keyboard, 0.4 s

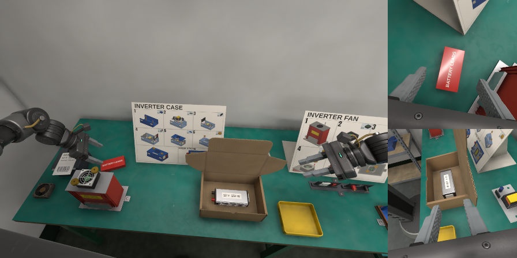R 375 562 317, -76 64 6, 8 0 100, 38. L -421 695 466, 45 88 15, 32 0 -95, 85. Base. Camera 811, 0 75 66, 100 0 0

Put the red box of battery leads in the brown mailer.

L> d19 f70 w6 q1 j1
